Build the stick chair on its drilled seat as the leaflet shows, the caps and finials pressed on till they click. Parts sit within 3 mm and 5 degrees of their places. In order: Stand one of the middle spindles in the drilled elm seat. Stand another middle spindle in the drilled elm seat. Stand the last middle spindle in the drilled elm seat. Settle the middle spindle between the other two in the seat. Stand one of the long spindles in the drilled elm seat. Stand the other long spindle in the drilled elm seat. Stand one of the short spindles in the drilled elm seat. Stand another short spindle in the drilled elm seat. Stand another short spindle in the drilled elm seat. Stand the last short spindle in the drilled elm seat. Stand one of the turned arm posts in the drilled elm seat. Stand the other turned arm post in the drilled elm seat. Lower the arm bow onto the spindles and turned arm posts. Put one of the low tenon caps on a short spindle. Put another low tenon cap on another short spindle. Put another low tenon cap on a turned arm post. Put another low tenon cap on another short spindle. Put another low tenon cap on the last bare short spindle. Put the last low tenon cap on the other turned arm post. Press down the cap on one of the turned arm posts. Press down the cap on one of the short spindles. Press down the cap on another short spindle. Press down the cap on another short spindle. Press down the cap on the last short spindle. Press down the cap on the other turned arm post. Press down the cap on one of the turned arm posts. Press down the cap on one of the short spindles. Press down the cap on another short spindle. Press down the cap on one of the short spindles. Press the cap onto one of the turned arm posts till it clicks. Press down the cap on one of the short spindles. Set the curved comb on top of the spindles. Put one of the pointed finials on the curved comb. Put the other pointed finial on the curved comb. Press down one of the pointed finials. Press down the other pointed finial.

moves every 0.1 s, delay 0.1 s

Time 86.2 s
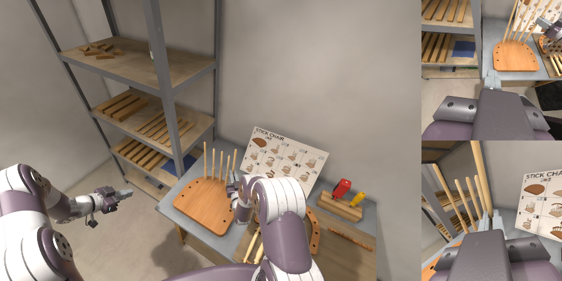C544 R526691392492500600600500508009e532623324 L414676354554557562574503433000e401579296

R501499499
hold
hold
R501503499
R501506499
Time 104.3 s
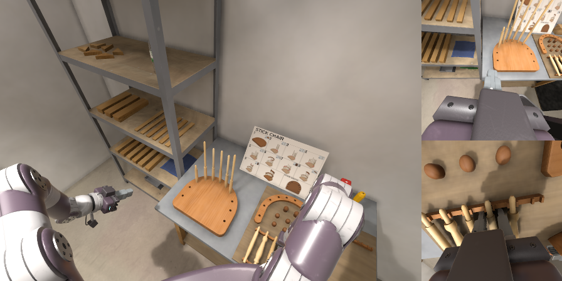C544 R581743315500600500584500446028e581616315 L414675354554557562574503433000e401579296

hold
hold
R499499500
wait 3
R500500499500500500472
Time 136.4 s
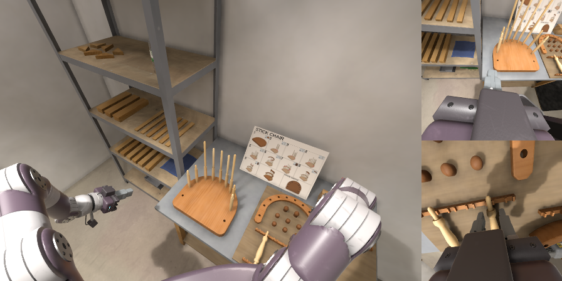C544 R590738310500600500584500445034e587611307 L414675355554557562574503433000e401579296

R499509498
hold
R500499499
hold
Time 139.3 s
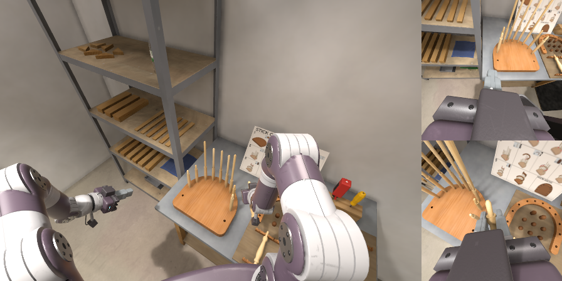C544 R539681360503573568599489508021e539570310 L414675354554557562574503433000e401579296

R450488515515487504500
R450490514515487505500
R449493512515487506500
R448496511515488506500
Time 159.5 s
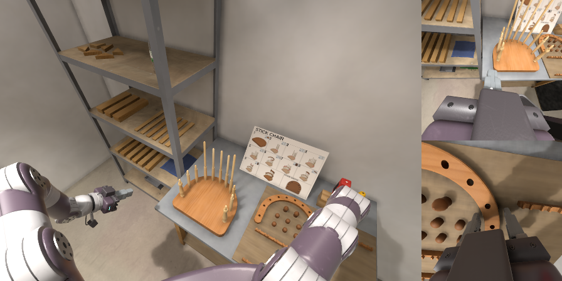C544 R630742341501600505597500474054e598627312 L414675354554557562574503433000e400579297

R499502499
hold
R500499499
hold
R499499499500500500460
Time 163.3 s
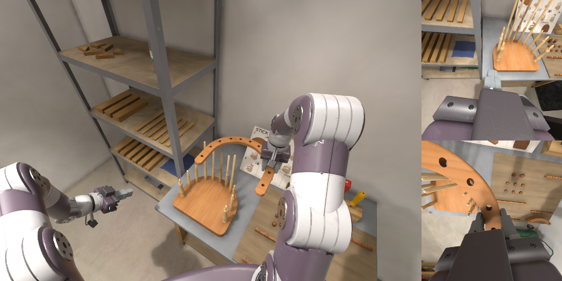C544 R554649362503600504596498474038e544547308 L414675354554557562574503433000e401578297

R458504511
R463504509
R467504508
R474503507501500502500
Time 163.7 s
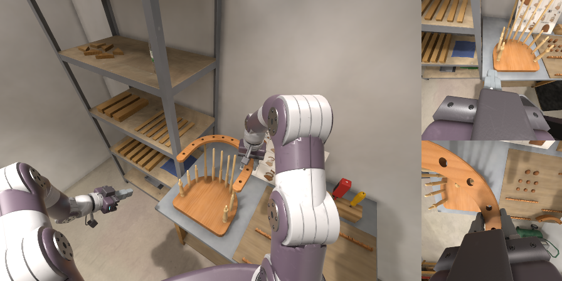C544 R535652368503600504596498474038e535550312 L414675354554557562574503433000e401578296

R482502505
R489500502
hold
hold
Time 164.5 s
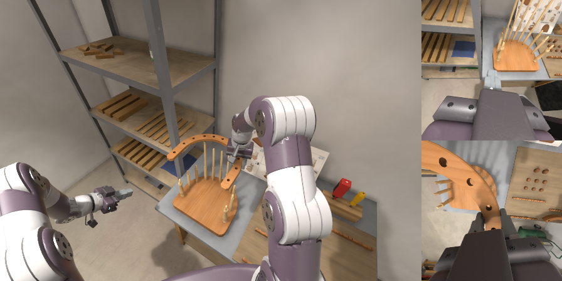C544 R527653370502600505597499474038e531551314 L414675354554557562574503433000e401578296

R501505498501499501500
R501507498
R501508498
R501511498
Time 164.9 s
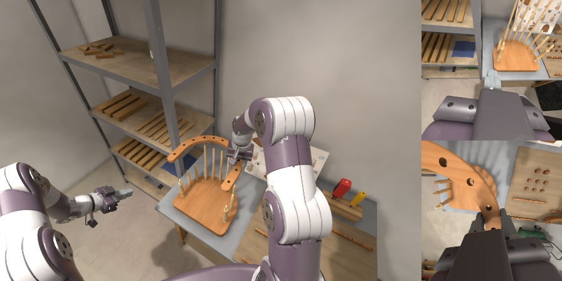C544 R527656370502600505597500475038e532552315 L414675354554557562574503433000e401578296

R501514499
R500520499
R500525500
R500521500
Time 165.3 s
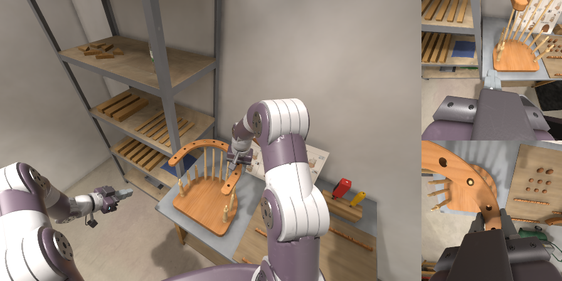C544 R527663370502600505597499475038e531556318 L414675354554557562574503433000e401578296

R501517499
R501524498
R500534498
R500540499
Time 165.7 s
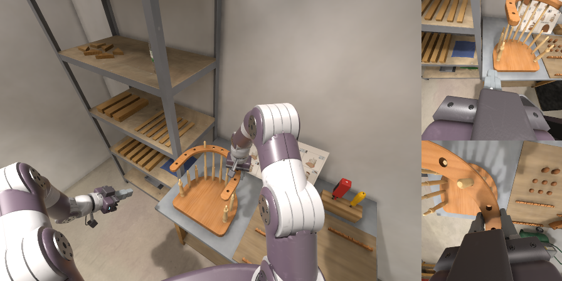C544 R527674370502600505597500475038e531562324 L414675354554557562574503433000e401578296

R500540500
R501535499
R501527499
R500514498
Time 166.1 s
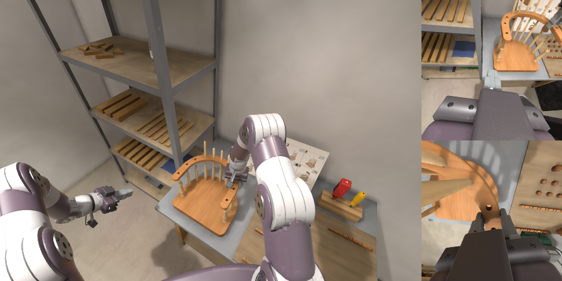C544 R527691370502600505597499475038e530574331 L414675354554557562574503433000e401578296

hold
hold
hold
hold
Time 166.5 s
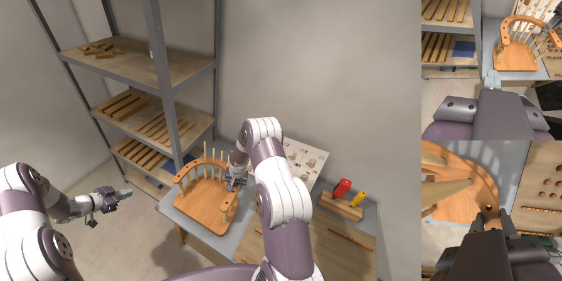C544 R527695370502600505597500475038e530577333 L414675354554557562574503433000e401578296

R500501499
R500503499
R500505499
R500506499
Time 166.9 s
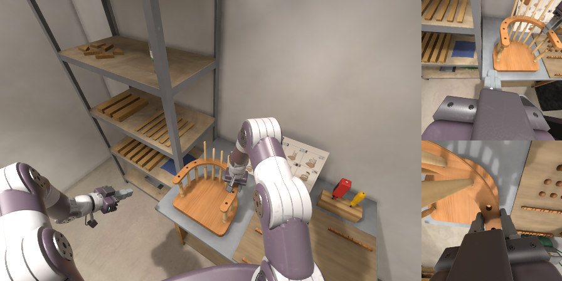C544 R527696369502600505597499475038e530578333 L414675354554557562574503433000e401578296

R500508499
R500509499
R500511499
R500513499
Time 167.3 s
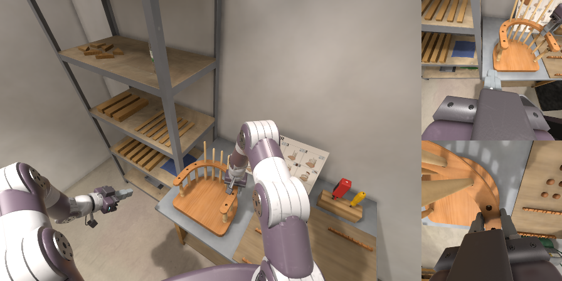C544 R527700369502600505597499475038e529581334 L414675354554557562574503433000e401578296

R501511499
R501507499
R500503499
hold
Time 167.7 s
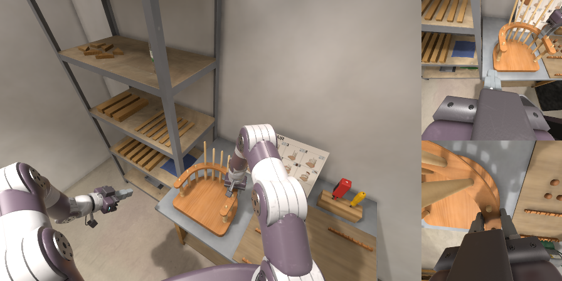C544 R527706369501600505597500475038e529586336 L414675354554557562574503433000e401578296

hold
hold
R501501499500500500511
hold
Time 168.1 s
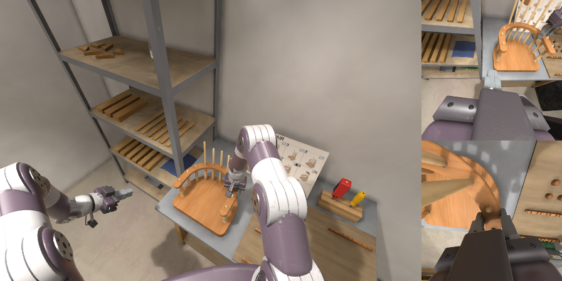C544 R527706370502600505597500475038e529586336 L414675354554557562574503433000e401579296

hold
hold
R500497499
R500492499
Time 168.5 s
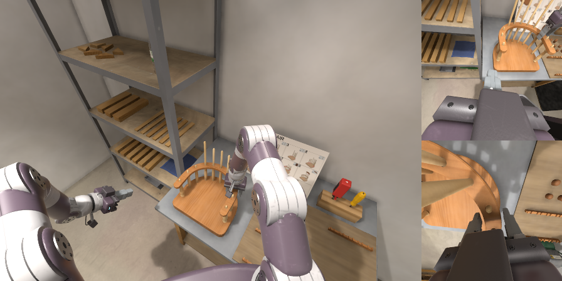C544 R527706369502600505597500475049e529586336 L414675354554557562574503433000e401578296

R501485499
R505476497501501500500
R510470495502501501500
R522475490504502501500
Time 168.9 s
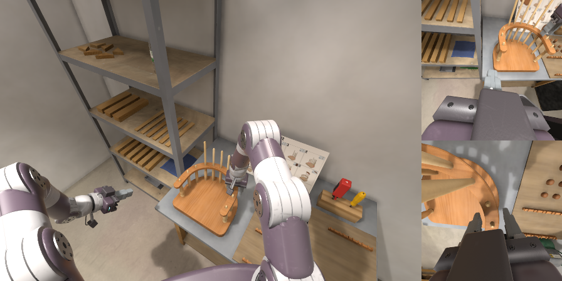C544 R528698369501600506597500474049e530580334 L415675354554557562574503433000e401578296

R534485486506503501500
R542496484508503500500
R544506483509504499500
R543516483508505498500
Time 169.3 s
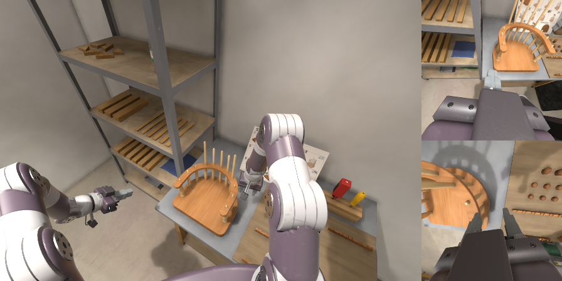C544 R543693363501599517595504470049e539572329 L414675354554557562574503433000e401579297

R542522483508505497500
R541527484508505496500
R538531484507505496500
R535534485506505496500
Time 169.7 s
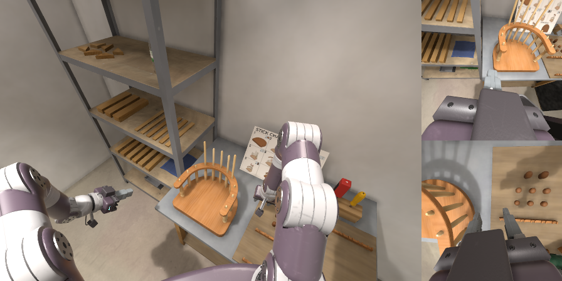C544 R560704356507596528593504464049e552578329 L414675354554557562574503433000e401579297

R532536487506505495500e525540507
R530538487505505495500e524543507
R527539488505505496500
R522539490504504496500
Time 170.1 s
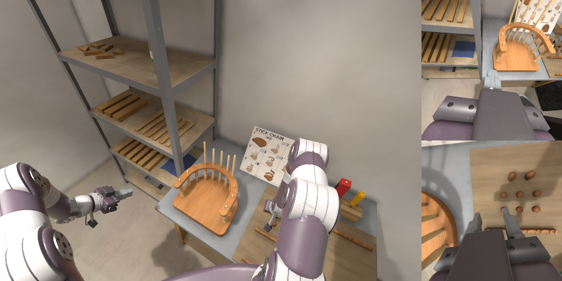C544 R574721350514593535590502457049e565595331 L414675354554557562574503433000e401578297

R517536492503503496500
R510526494
R503515496501501499500
R500507498
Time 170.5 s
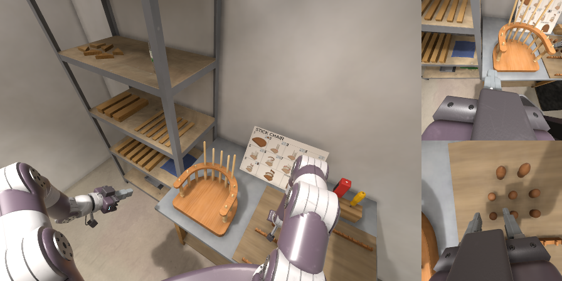C544 R580734348519591537589500454049e571612330 L414675354554557562574503433000e401578296

R500502499
hold
hold
R500506499
R500513500
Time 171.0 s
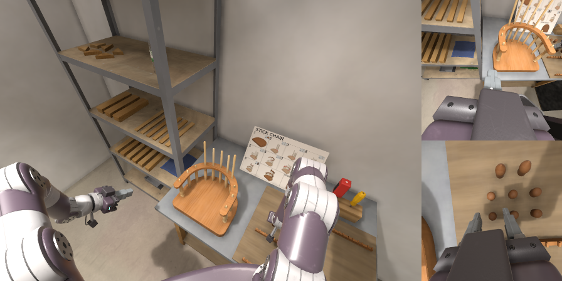C544 R580735348520591537589500454049e571614330 L414675354554557562574503433000e401578297

R500514500
R499511499
R499506498
hold
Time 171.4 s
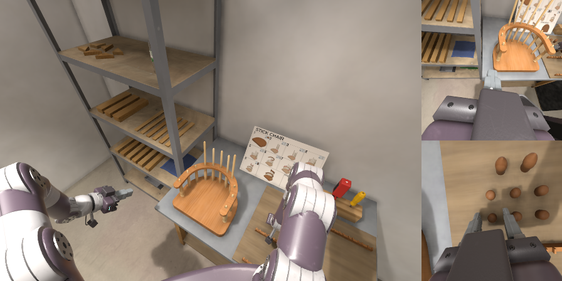C544 R580741348520591537589500454049e571620330 L414675354554557562574503433000e401578296

R500499499
hold
R500499500500500500460
R500499499500500500460
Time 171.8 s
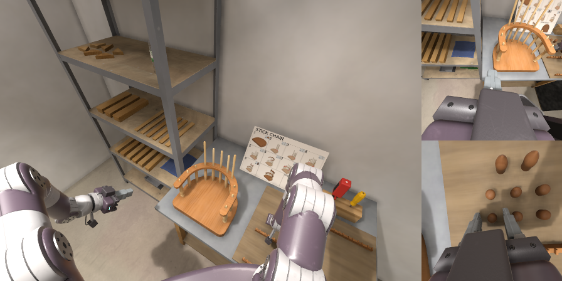C544 R580742348520591537589500454049e571620330 L414675354554557562574503433000e401578297

R500499499500500500462
hold
R500498499
R500491499
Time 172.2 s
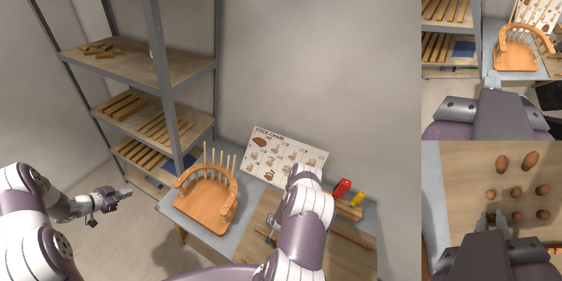C544 R580742348520591537589500454021e571620330 L414675354554557562574503433000e401578297

R499482500
R496471502500498500500
R491461504500497500500
R483456509500494500500
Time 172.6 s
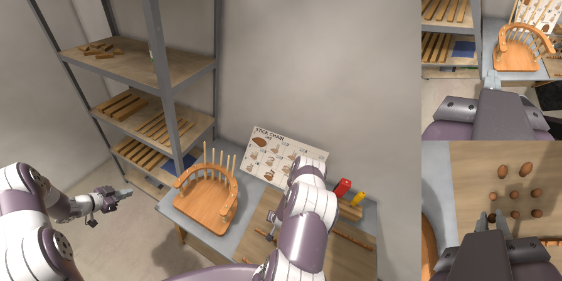C544 R578732348519591538590500455021e570613330 L414675354554557562574503433000e401579296

R475456514500491500500
R469458516500490501500
R466459518500489501500
R465460519500488500500
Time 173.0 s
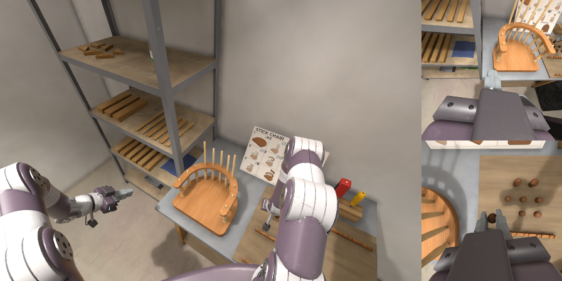C544 R567713355514591540594500467021e561594332 L414675354554557562574503433000e401579297

R463462520500488500500
R461465521500487501500
R459468522500487501500
R456474523500487501500
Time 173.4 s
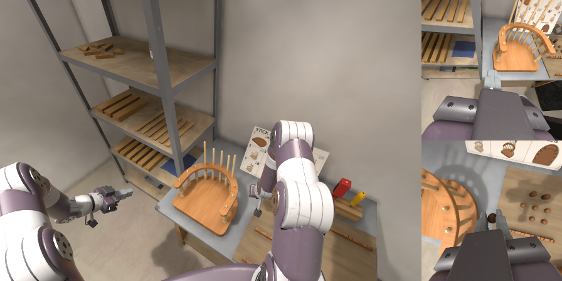C544 R551697364507591542599499485021e548578330 L414675354554557562574503433000e401578297

R455479524500487501500
R458487522500488501500
R463496519500490501500
R476503513501494501500
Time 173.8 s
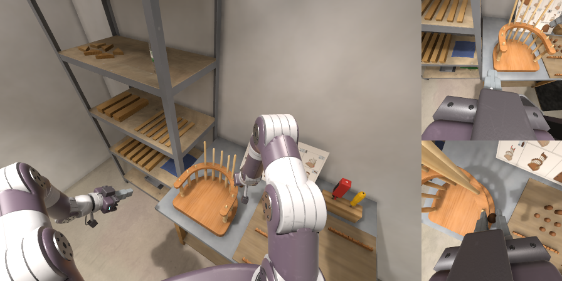C544 R533690374499591542600500503021e536571328 L414675354554557562574503433000e401578297

R489507505501497500500
R497505501
hold
hold
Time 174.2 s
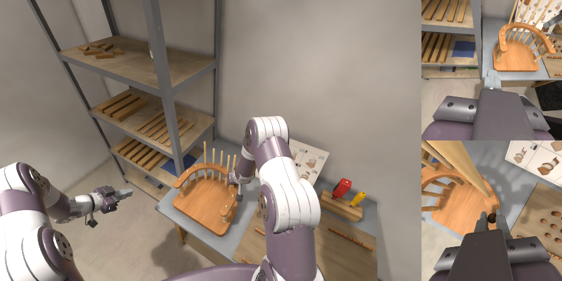C544 R528692377497591542600499507021e532574330 L414675354554557562574503433000e401578296

R500499499
R500500499
R500502500
R501505501
R501507501
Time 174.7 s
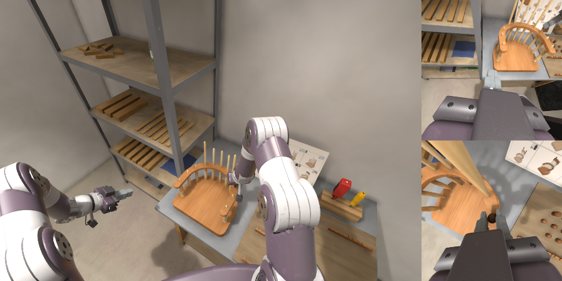C544 R528693377497591542600500507021e532575330 L414675354554557562574503433000e401578296

R501508500
R501508499
R501508499
R501508499
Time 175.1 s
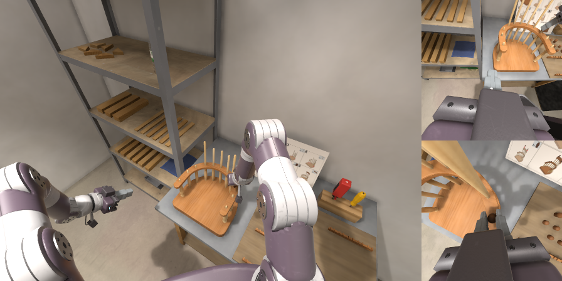C544 R528696378497591542600500507021e532578332 L414675354554557562574503433000e401578296

R500506499
R500503499
hold
hold
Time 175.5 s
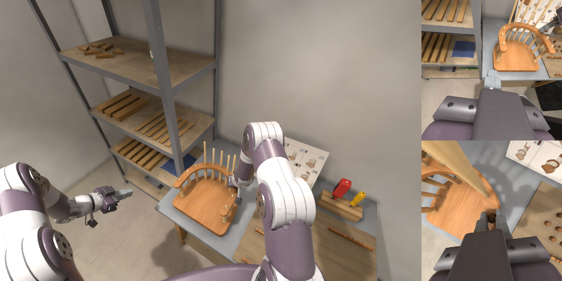C544 R528699378497590543600500507021e532581333 L414675354554557562574503433000e401578296

hold
R501501499500500500513
hold
hold
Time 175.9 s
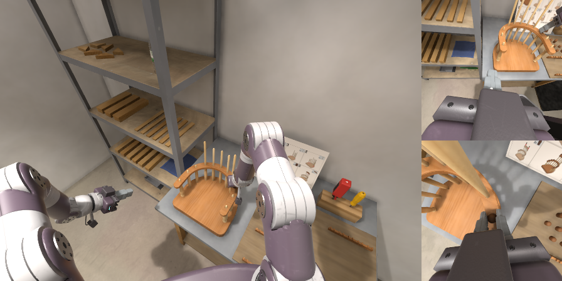C544 R528699378497590543600499507033e532581333 L414675354554557562574503433000e401578297

hold
R501495498
R501488498
R506484496500502500500
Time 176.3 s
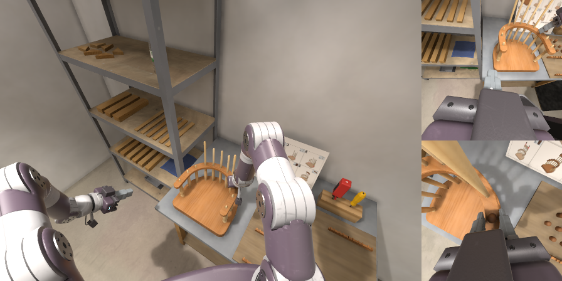C544 R528699377497590543600499507034e532580333 L414675354554557562574503433000e401578296

R516482491500504500500
R527488485500506501500
R538499479500510501500
R545509475500512500500
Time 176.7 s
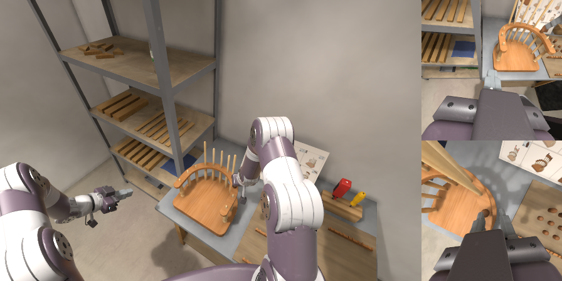C544 R535693374499590543600500502034e536574329 L415675354554557562574503433000e401578296

R546514474499512499500
R544518475499513499500
R543521476500514500500
R542524475500513500500
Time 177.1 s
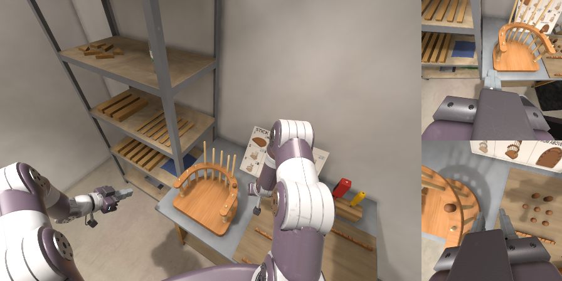C544 R554698363507591542599500483034e548577329 L414675354554557562574503433000e401578297

R541526476500513499500
R539529477500514499500
R538531477500513499500
R537532478500513499500
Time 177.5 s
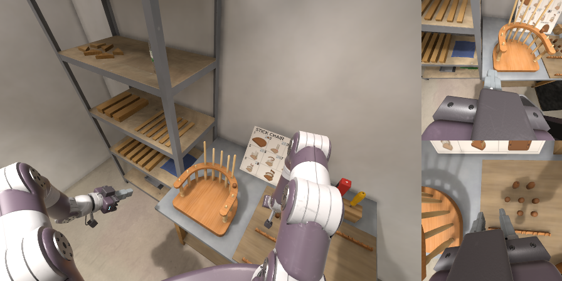C544 R571710353515591539593501464034e563588329 L414675354554557562574503433000e401578297

R535534478500513499500
R532534480500511499500
R527534483500510499500
R519529487500507499500
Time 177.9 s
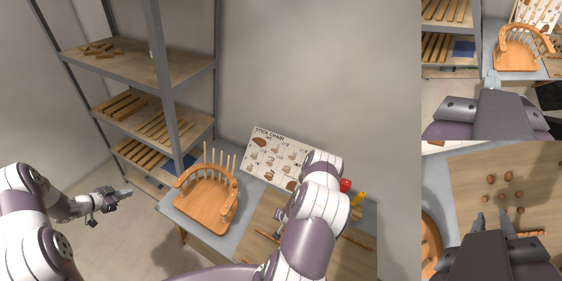C544 R585723344521591536586501449034e576604325 L414675354554557562574503433000e401578297

R510520493500504499500
R503510497
R500503498
R499500498500500500500
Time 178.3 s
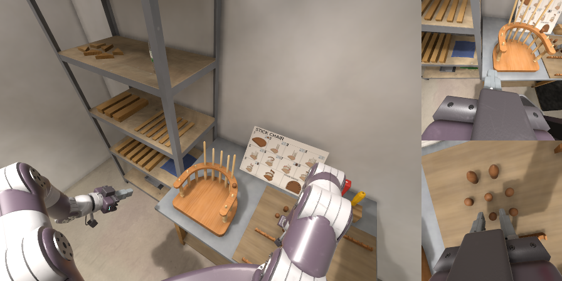C544 R591735340525591534581500442034e580613323 L414675354554557562574503433000e401578297

hold
hold
R500507500
R500514500
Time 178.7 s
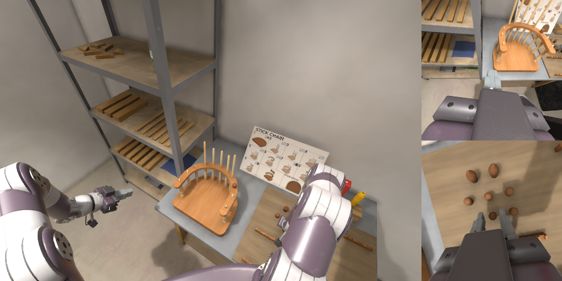C544 R591735340525591534581500442034e580614323 L414675354554557562574503433000e401579297

R500515499
R500512499
R499507499
hold
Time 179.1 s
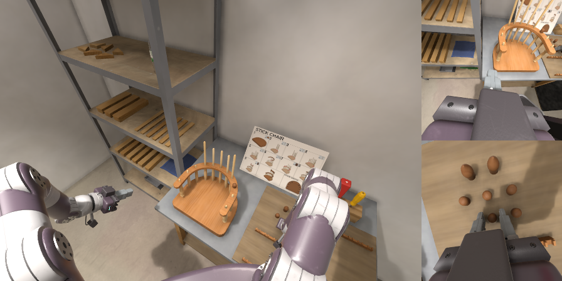C544 R592741340525591534581500442034e580620323 L414675354554557562574503433000e401578297

hold
hold
R500499499500500500466
hold
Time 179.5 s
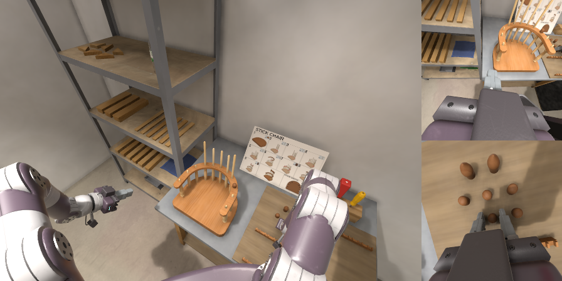C544 R591742340525591534581500442033e579621323 L414675354554557562574503433000e401579297

hold
hold
R500495499
R500487499
R498477500500499500500e501479505 Le500500499
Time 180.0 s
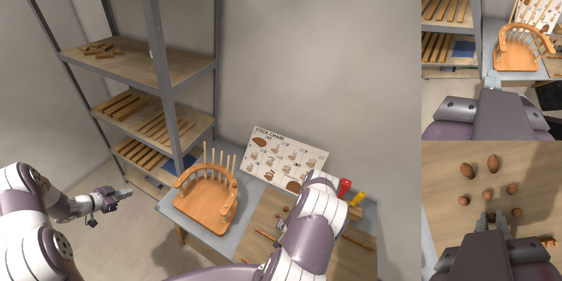C544 R591741340525591534581500441021e579620323 L414675354554557562574503433000e401578297

R494467502500498500500
R486461505500496500500
R475460509500492500500
R467461511500489500500
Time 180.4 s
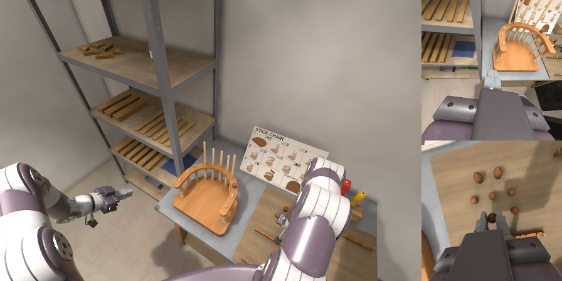C544 R588728341524591535583500444021e577607326 L414675354554557562574503433000e401579297

R464462513500488500500
R462463514500487501500
R460465514501486501500
R458468514501486501500
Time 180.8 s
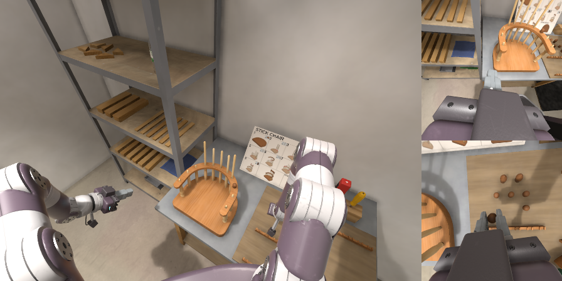C544 R573711347518591538591499460021e565590328 L414675354554557562574503433000e401579296

R456470515500486501500
R455472516500485501500
R453475516500484501500
R451479516500484501500
